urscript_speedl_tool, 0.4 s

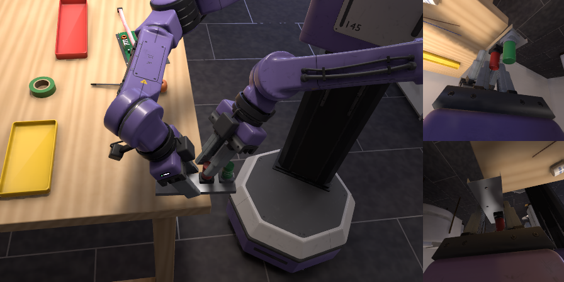R 17 624 415, 47 88 5, -9 0 100, 43. L 48 581 425, -49 82 -31, 55 1 -83, 20. Camera 711, 7 77 64, 100 -9 0

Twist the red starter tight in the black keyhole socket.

speedl(in_tool([0.000, 0.000, 0.000, 0.00, 0.00, 0.00]), a=5) # right
rq_move(165) # right
speedl(in_tool([0.000, -0.002, 0.001, 0.34, 0.01, 0.48]), a=5) # left
rq_move(206) # left
